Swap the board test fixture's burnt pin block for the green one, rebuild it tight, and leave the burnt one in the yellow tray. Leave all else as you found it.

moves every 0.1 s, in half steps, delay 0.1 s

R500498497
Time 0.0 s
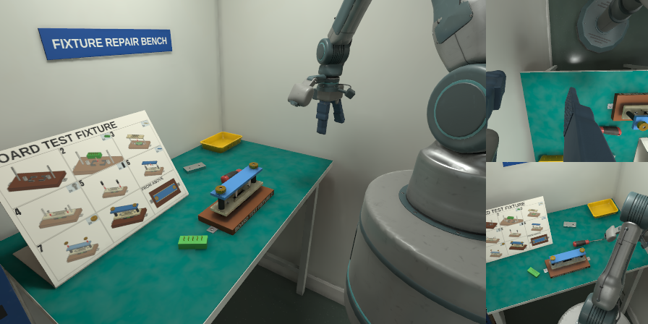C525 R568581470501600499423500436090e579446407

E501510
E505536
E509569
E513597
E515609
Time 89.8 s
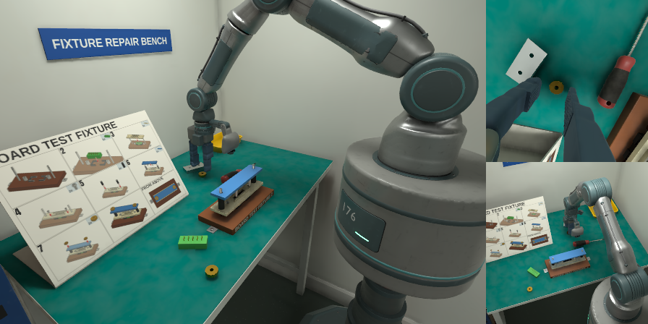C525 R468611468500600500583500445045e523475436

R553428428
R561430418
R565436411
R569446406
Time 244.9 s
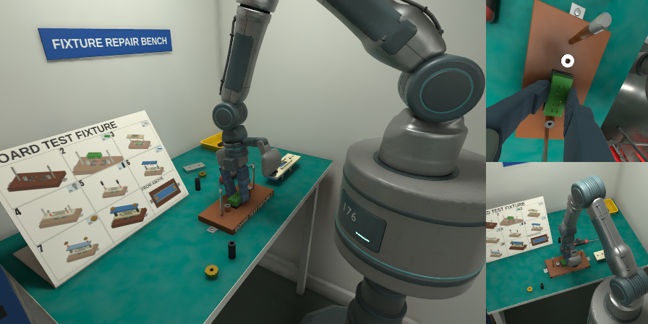C525 R500616422514598490582483446030e523464417

R502498499
hold
hold
hold
R504498499500500500513
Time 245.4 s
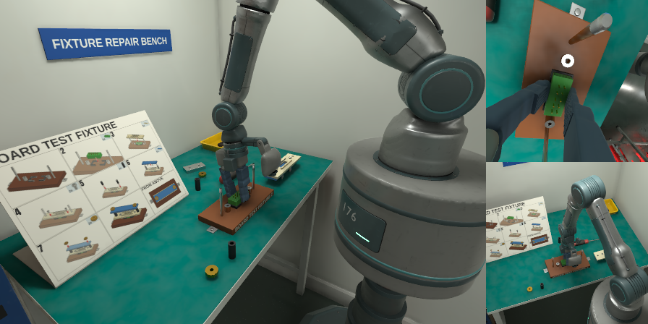C525 R500616422515598490582482446030e523464418

hold
hold
hold
R503496498502500503500
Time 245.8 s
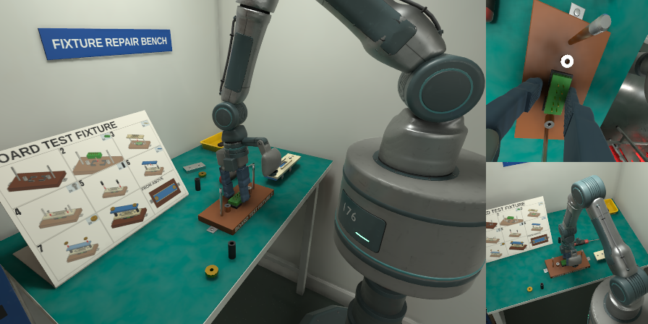C525 R500616423515598490582482446043e523464418

R503494498508500512500
R503494498513500520500
R503494498514500522500
R503494498511500517500
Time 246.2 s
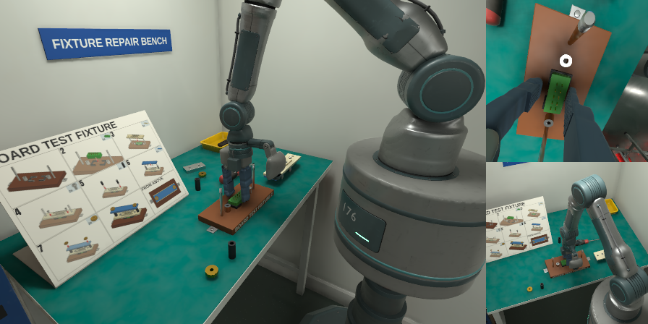C525 R501616422504600497584495445043e525460415

R502494499507500510500
hold
hold
hold
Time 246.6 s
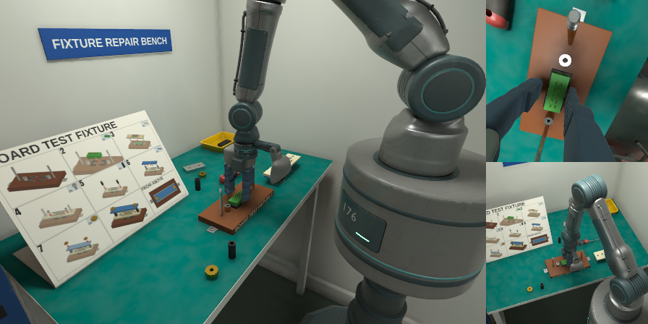C525 R500615422499600500584501445043e526459414

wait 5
R505488497
R507474496
R507450496
R504428499
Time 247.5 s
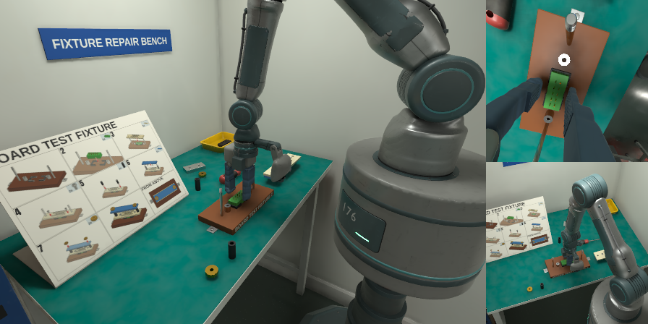C525 R501612422499600500584501445043e530455413

R505412504
R511410509
R525420527
R542436549499500498531
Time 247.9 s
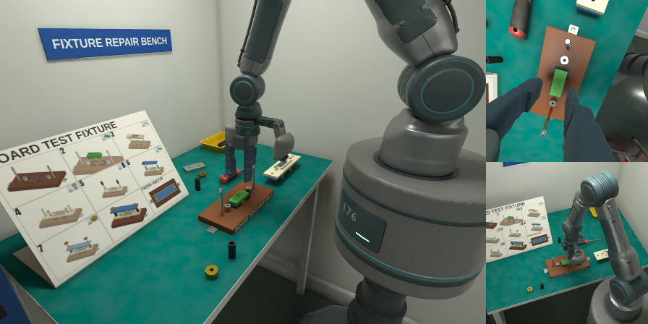C525 R503595423499600500584501445043e544443410

R562458572
R577476588
R586492597502502499500
R588500600
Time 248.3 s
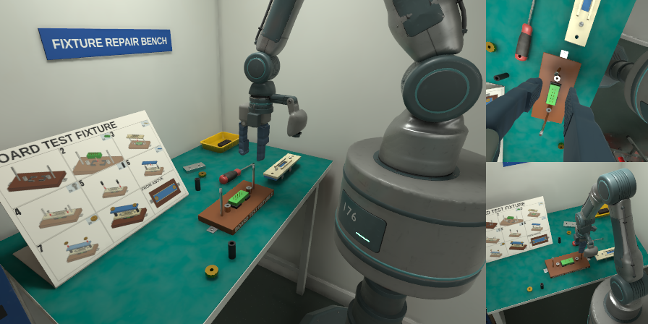C525 R516587439499600499584500445043e556438418

R589504601
R588504602
R584504596503500498500
R577504586
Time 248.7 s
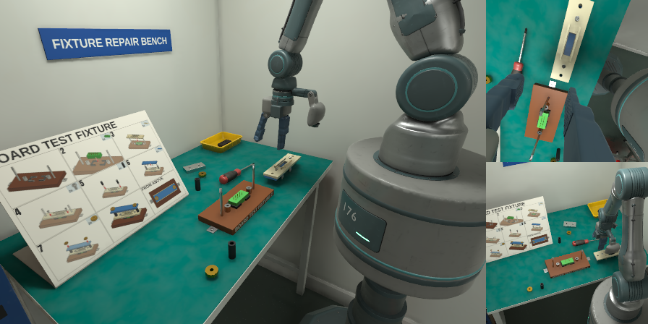C525 R533588460499600499583500445074e565439430

R558502565
R539502544
R522500522
hold
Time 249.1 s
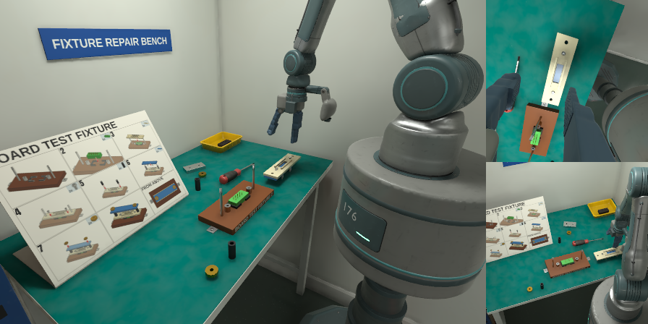C525 R544589472499600499583500445074e569440435

hold
hold
R502520499
R502546499
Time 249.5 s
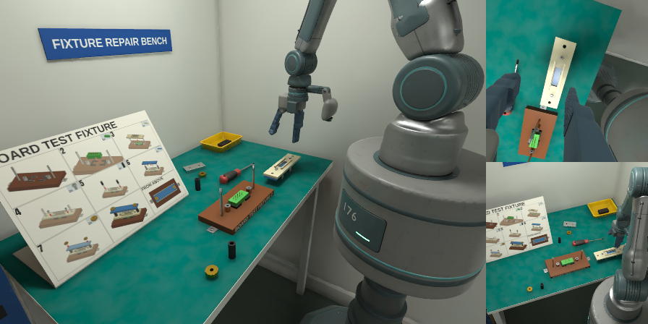C525 R544589472500600500583500445074e568441436

R502572499
R502582499
R502580499502502499500
R502570499
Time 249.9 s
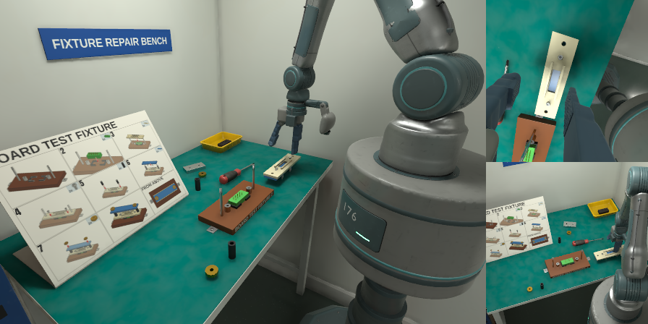C525 R544604472500600500583500445074e560451448

R502556499
R502544499
R500528500
R498516501
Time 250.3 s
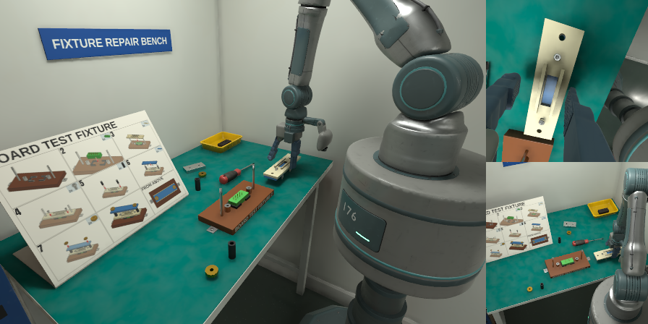C525 R544616472501600500583500444074e555459454

R500506500
hold
R502498499
R502498499500500500475
hold
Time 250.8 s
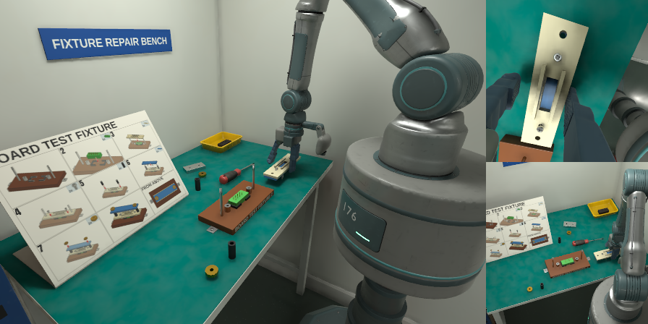C525 R543618473501600500583500444074e555460455

hold
hold
hold
hold
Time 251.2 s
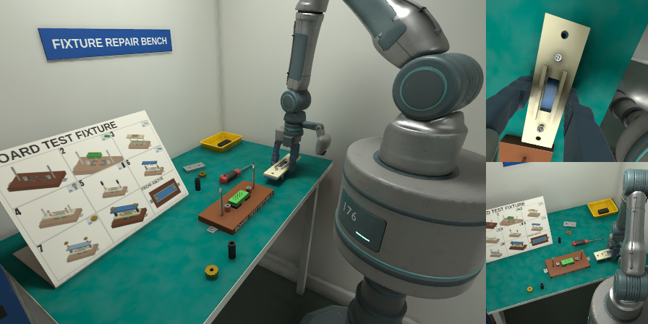C525 R543618473501600500583500444055e555460455

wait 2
R502474499
R502450499
R497428492
R488420482
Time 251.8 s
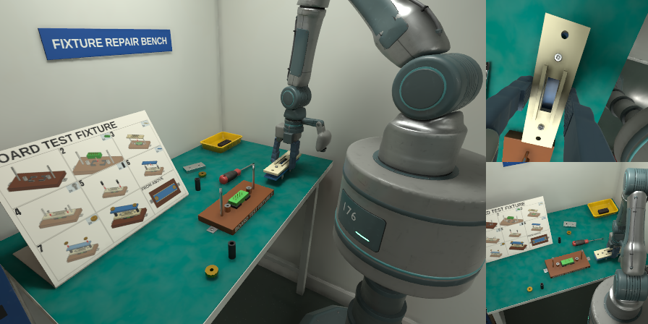C525 R543611473501600501583500444055e558454449

R472422463
R459430443
R445438426498498501500
R436442413
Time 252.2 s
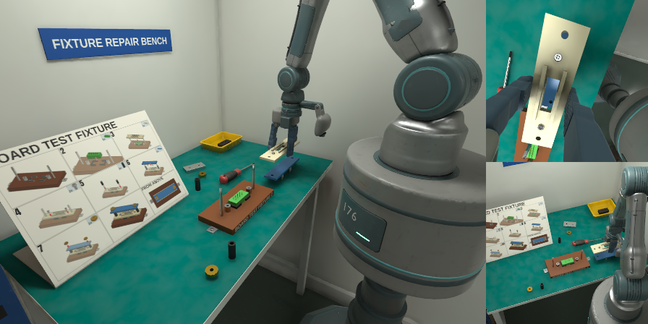C525 R536596464501600501583500444055e559443433

R430452407
R428464404
R426482401
R424494399
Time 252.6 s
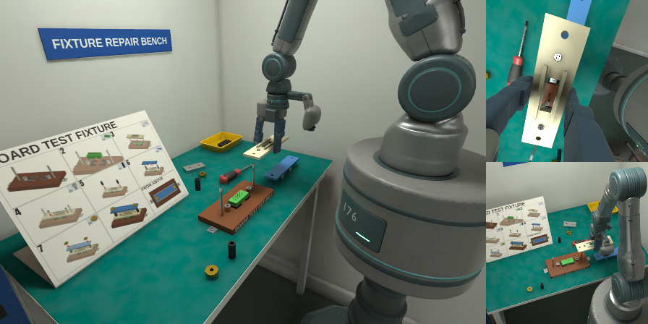C525 R521588445501600502583500445055e556439418

R426508401
R429516406
R444530424
R461538446
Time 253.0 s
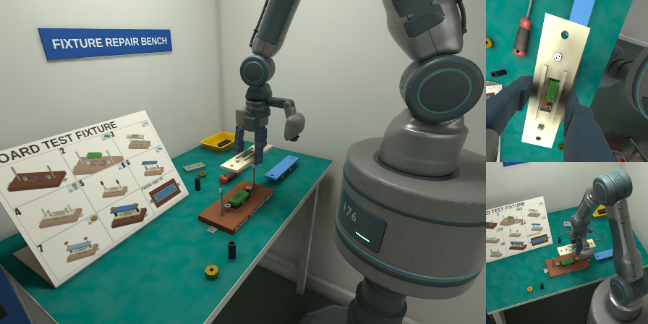C525 R506590426501600502583500445055e546442409

R481540472
R493534490
R502520499
hold
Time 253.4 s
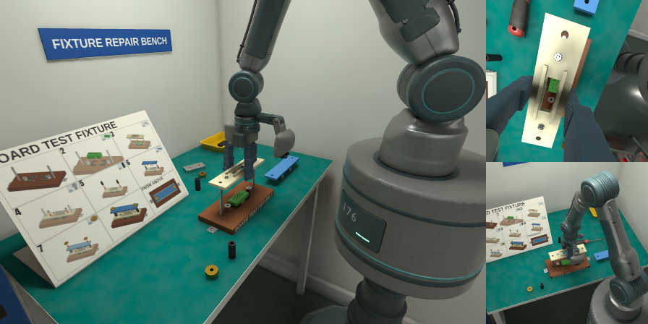C525 R502598421501600500583499445055e539447409

hold
hold
hold
hold
hold
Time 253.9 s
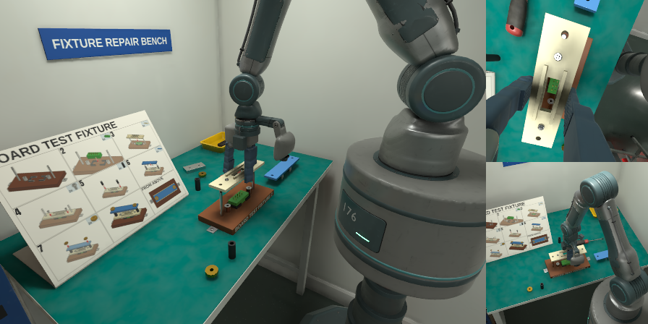C525 R502598421501600500583500445055e539447409

hold
R502496499500498500500
R499496498
R499498498
R502502499
R503504498
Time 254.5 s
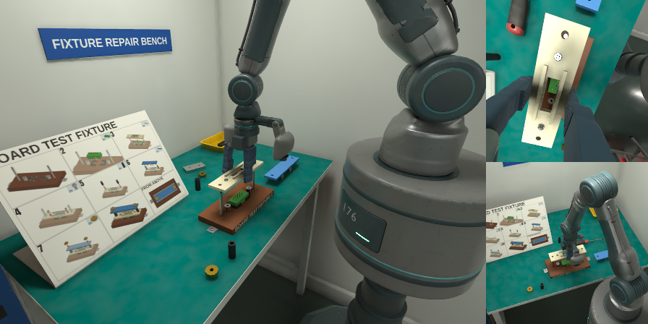C525 R502599421501600500584499445055e538447409

R503504498
R502504499501498502500
R502496499500500500500
R502492499500500500500
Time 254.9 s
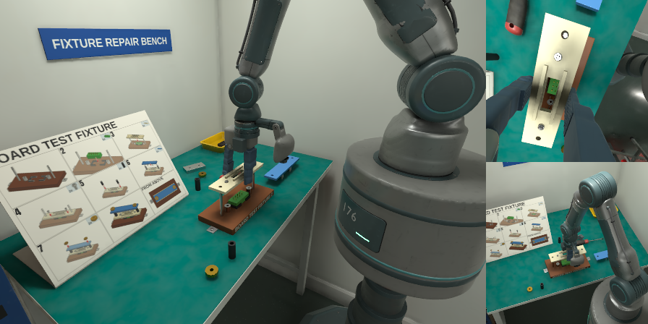C525 R502600421501600500584500446055e537448410

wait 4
R503498498
hold
R503500498
hold
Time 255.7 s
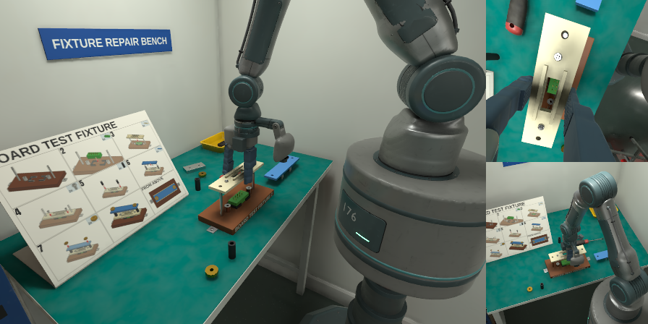C525 R502599420501600501584500446055e538447409

R501500497
R499500498
hold
R500498500
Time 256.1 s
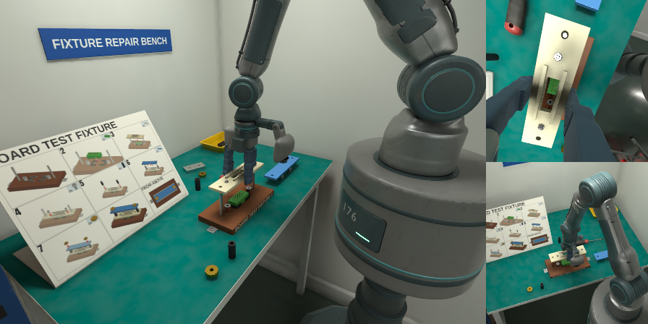C525 R502600421501600501584499445055e537448410

hold
R504500499
hold
R503500498
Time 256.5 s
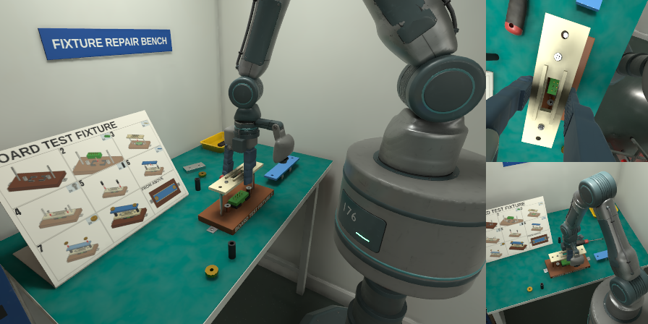C525 R502600421501600501584500446055e537448410

hold
R502498499
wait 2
R502518499
R502538499
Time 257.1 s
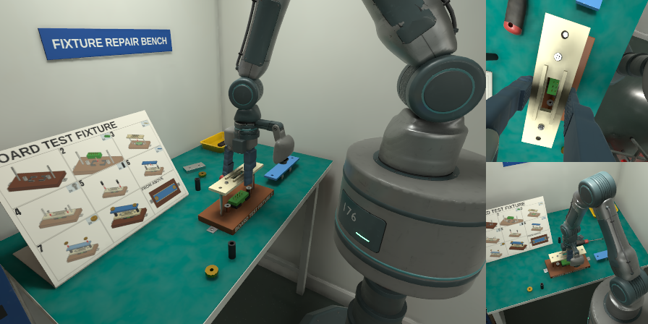C525 R502602421501600501584500446055e536449410

R502552499
R502552499
R502544499
R502532499
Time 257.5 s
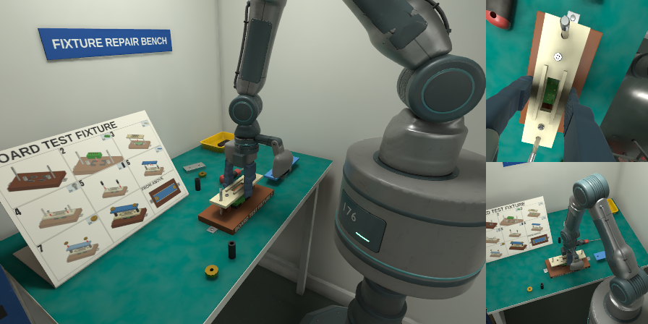C525 R502613421501600500584499446055e527457412

R502522499
R502516499499500503517
hold
R502500499500500500500
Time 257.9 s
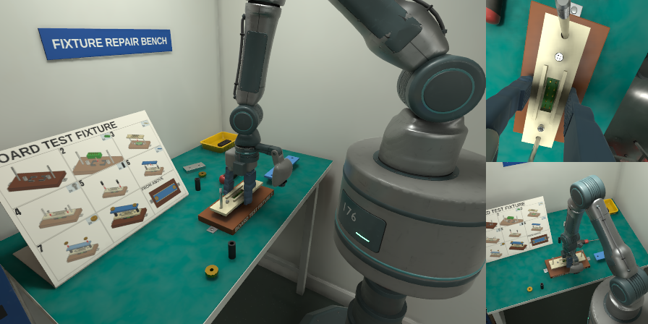C525 R502617421500600500584500446061e525460413

hold
R502498499
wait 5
R503486498
R505472497
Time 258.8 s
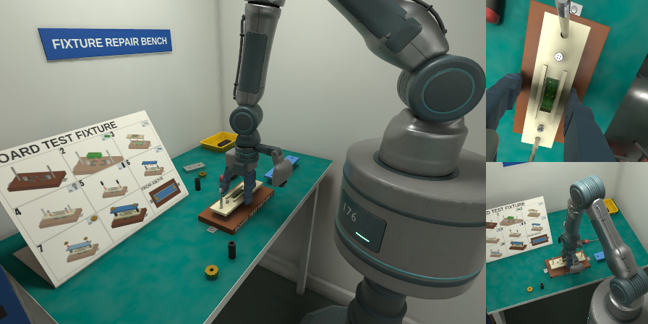C525 R502617420501600500584500446072e525460413

R507450496
R505432497
R502414499
R501410502500504500500
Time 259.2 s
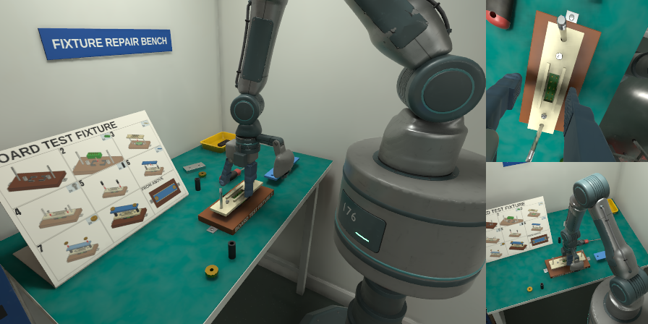C525 R502606420500600500584500446072e535450410

R498418508500516500500
R496432515499530498500
R492452520499540498500
R492468525500548500476
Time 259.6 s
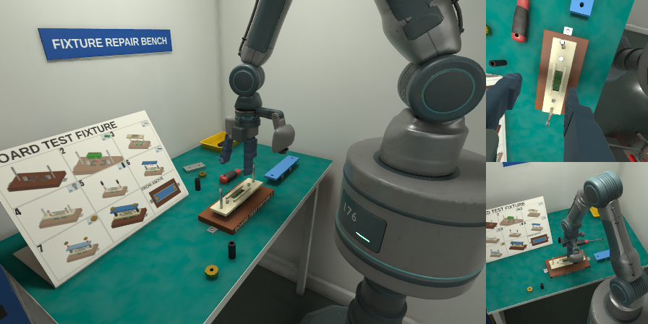C525 R501590422501600500575500434072e546442409

R488480534500564500500
R485486542500580500500
R483496548500592500500
R481504551500596500500
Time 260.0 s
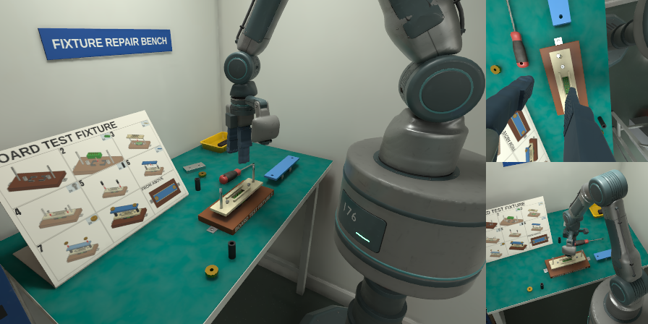C525 R498587430501600500534500406048e546442412

R481508551500598500500
R480508553500600500500
R481508552500600500500
R482508551502600501500
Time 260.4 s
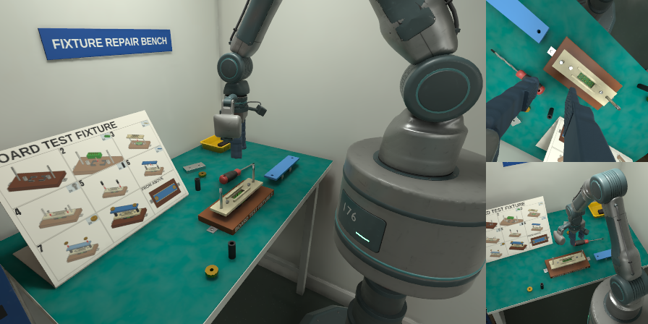C525 R494589441501600499463499407048e542447419

R483510551503598501500
R482510552501598502500
R480508552500600500500
R480508551500600500500
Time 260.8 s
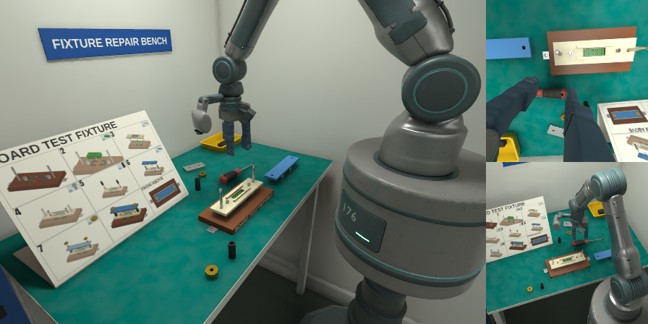C525 R490591452501600499411500455048e539451425

R482508551502600501500
R482508551502598500500
R482506548502590500500
R485508541502580500500
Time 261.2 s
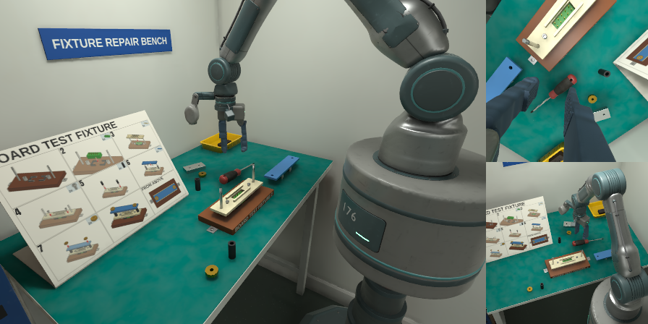C525 R485593463501600499403501524048e537457431

R489506531503560501500
R495502521501540502500
R499498510501520502500
hold
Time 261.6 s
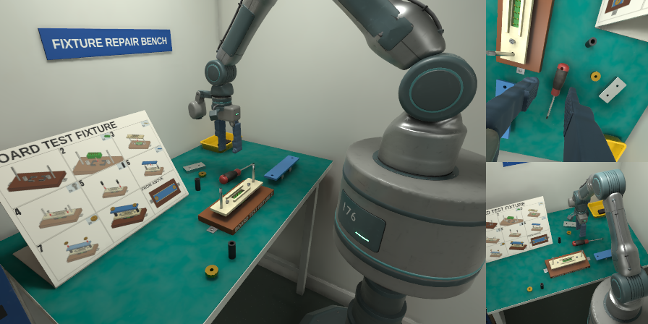C525 R483595469501600499420501560048e535459434

hold
hold
hold
hold
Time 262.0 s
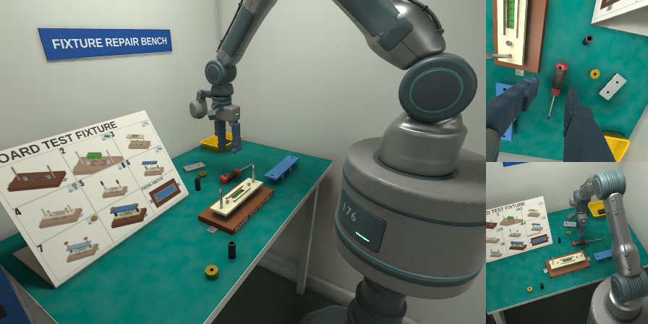C525 R483595470500600500420500560048e535459434

hold
R503518498500500500494
R504542495
R504568495
R504578495
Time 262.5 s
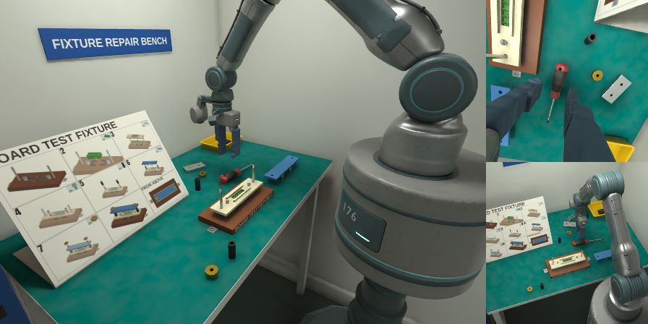C525 R483603469501600500420501560042e532464436

R504576495
R504566495
R505552496
R505540496
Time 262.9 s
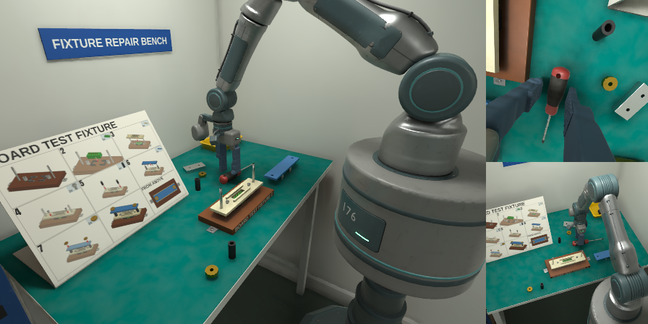C525 R483618468501600500420501560042e526473439

R506524498
R506514495
hold
hold
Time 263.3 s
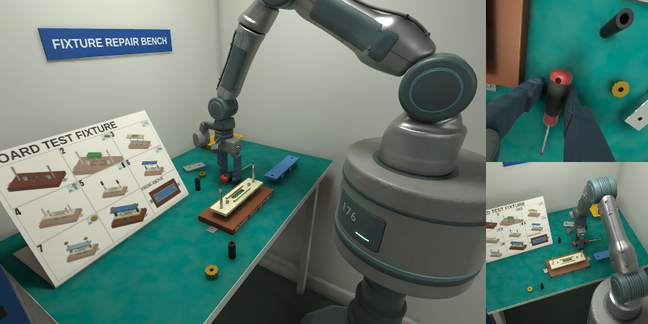C525 R484622468500600500420500560042e525476440

hold
R503496500500500500487
hold
hold
hold
